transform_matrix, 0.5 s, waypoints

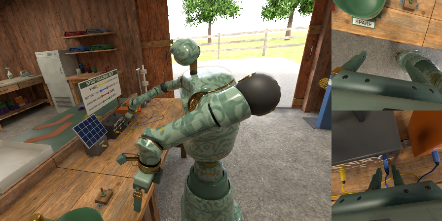R 579 -360 53, 47 -14 -87, -26 -97 1, 28. L 317 455 198, 23 -8 -97, -30 -95 1, 110. Base. Camera 203 870 669, 4 -92 -40, -100 0 -9
right matrix: 0.842 -0.257 0.475 0.579 -0.217 -0.966 -0.138 -0.360 0.494 0.014 -0.869 0.053; gripper: 0.028
left matrix: 0.925 -0.299 0.234 0.317 -0.288 -0.954 -0.082 0.455 0.247 0.008 -0.969 0.198; gripper: 0.110
base: 0.000 0.000 0.000

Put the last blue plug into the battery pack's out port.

right matrix: 0.842 -0.258 0.473 0.573 -0.218 -0.966 -0.140 -0.358 0.493 0.015 -0.870 0.064
left matrix: 0.925 -0.299 0.234 0.317 -0.288 -0.954 -0.082 0.455 0.248 0.009 -0.969 0.198
